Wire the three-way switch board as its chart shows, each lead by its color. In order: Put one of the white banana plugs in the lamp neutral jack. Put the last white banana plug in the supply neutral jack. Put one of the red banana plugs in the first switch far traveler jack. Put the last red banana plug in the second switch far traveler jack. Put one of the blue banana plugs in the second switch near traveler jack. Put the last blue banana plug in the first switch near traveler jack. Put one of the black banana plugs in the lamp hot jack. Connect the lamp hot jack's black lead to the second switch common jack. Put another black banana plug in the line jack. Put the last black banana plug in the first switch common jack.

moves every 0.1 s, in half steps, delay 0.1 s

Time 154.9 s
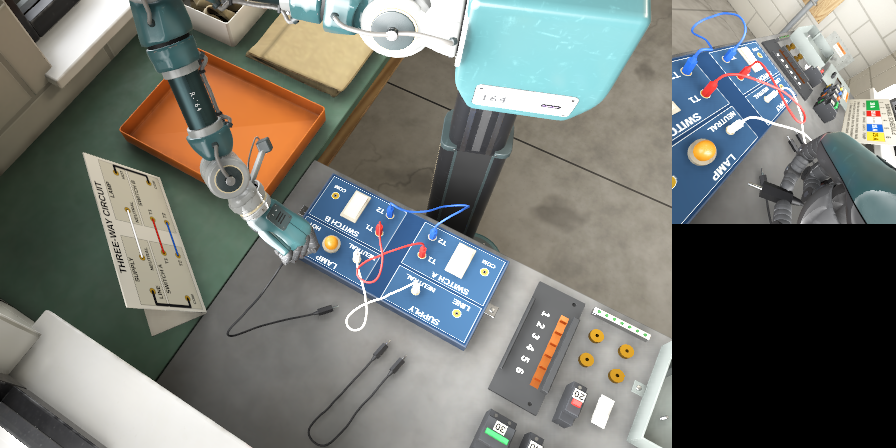C565 R468745349492598481592500461001t518535605i519557607m506545563r489544556l478542551e434630407

R508490525473500514500
R508490523473500512500l501500500e519504558
R506492523471502512500e525512566
R508494523469502513500e532520577
R510496525467502515500e539528584
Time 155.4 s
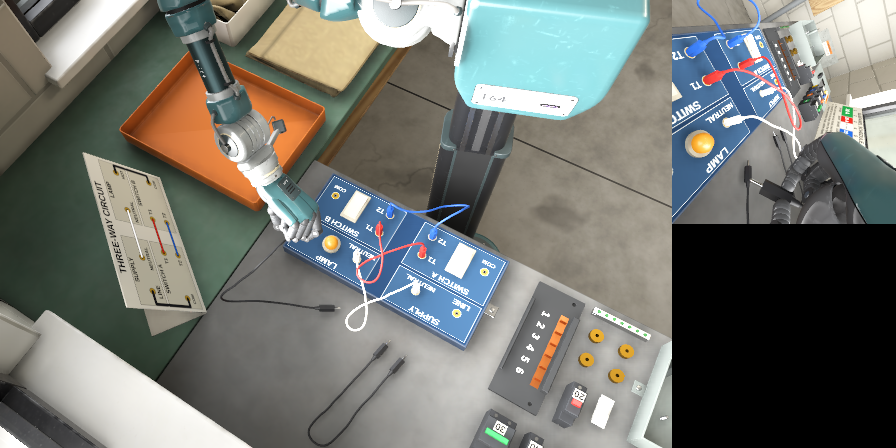C565 R469742354481589457591500459002t519535606i518557608m506545562r490544555l478542550e439629422

R510498527464502517500e542532576
R514500523467500511500e517516532
R513506517473500510500e479498466
R507510513479500510500e456496422
R501512510481502512500i502491496m500500501r500500501e457502418
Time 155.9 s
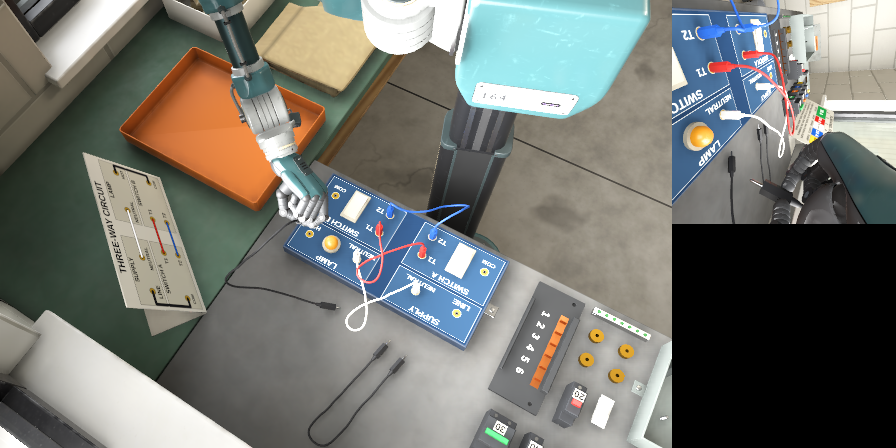C565 R471741360472571435591498458002t519535606i518557608m506545562r490544555l478542550e444634433

R503510512481502510500e464514423
R507510515481502510500i501492496e470528427
R508516519475504512500t501511494i501490495
R508532525466504517500t502513493i502488494
R510548527462504517500t502516491i503486492e492636383
